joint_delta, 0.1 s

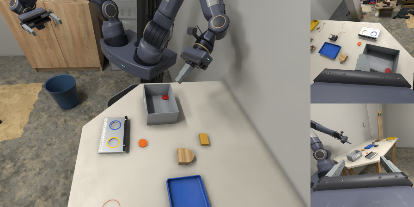R joints 12 30 -1 100 62 87 56, 451 -100 1015, -4 100 -7, 99 3 -14, 110. L joints 19 -17 -50 117 34 51 54, 260 490 967, 72 -7 -69, -37 -88 -30, 0. Torso joints 426. Camera 692 718 1341, -54 -41 -73, -66 74 7

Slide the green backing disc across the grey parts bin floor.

L521518537538469385497501
